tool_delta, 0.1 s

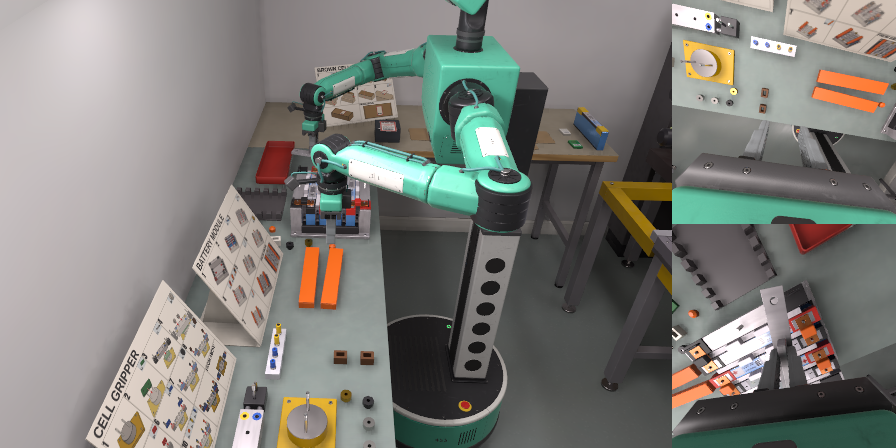R -71 832 1778, 1 100 2, 32 -2 95, 12. L -3 700 1028, 0 100 0, 2 0 100, 41. Base. Camera 1056, 1 55 84, 100 -1 0

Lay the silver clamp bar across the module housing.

R474450511501500475488 L500500500 B500500500
